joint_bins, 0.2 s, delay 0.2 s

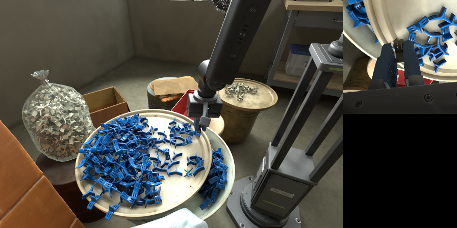R joints -36 60 105 1 10 -82, 360 206 700, 6 5 -100, 89 45 7, 13. Camera 257 641 1086, 34 -72 -61, -91 -42 -2

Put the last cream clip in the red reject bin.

152 129 123 129 134 119 28
